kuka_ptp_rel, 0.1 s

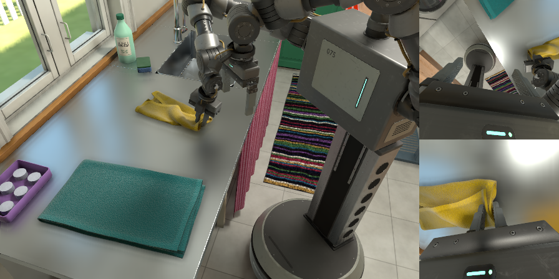R joints 110 36 -130 127 -69 -10 145, 438 -321 25, 11 -18 -98, -50 84 -21, 19. L joints 149 -14 -131 90 -27 56 -154, 454 -59 299, 0 0 -100, 0 -100 0, 110. Torso joints 753. Camera 862 563 821, -34 -66 -67, -89 46 1

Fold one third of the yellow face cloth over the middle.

R: PTP_REL {A1 -0.12, A2 -0.58, A3 0.18, A4 0.58, A5 -0.12, A6 -0.11, A7 1.15}
R: GRIP(40.5)
